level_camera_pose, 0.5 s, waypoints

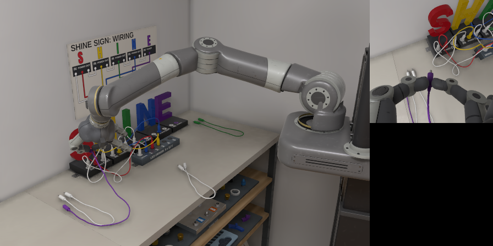R -320 618 1216, -32 81 50, 88 6 47, 4, tips 0 -17 160, 30 126 155, 0 10 161, -30 125 157. Base. Camera 804, 0 40 92, 100 1 0
R420654554468581550588506547004t500500500i500500500m500500500r500500500 B500500500

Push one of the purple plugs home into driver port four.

R435643585493600502600507505000t500526481m500463468r500501499
